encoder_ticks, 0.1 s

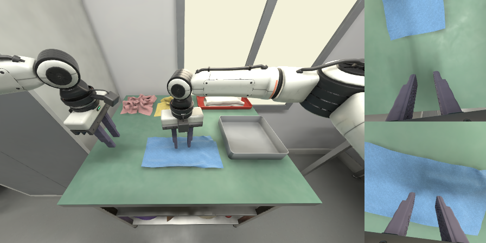R joints 98 11 -99 89 97 -83 70, 450 -1 56, 2 -1 -100, 11 -99 1, 40. L joints 114 56 -107 115 98 -84 -33, 432 250 109, 10 1 -99, -99 0 -10, 33. Torso joints 301. Base. Head 0 43. Camera 153 0 456, 73 0 -68, 0 -100 0
3167,2178,924,3060,3152,1098,2849,40,3341,2689,832,3359,3160,1089,1671,33,301,0,0,2048,2048,2536

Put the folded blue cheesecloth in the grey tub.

3148,2171,918,3039,3149,1109,2903,40,3340,2688,832,3359,3160,1089,1671,33,301,0,0,2048,2048,2536
